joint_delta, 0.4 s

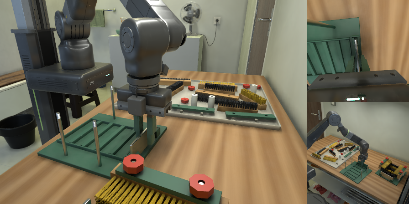R joints 34 62 64 0 54 -119, 537 -402 35, 0 0 -100, 100 -9 0, 17. Torso joints 434. Base. Camera 693 -799 301, -30 88 -38, 95 32 -1

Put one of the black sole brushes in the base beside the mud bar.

R500477500500523500500
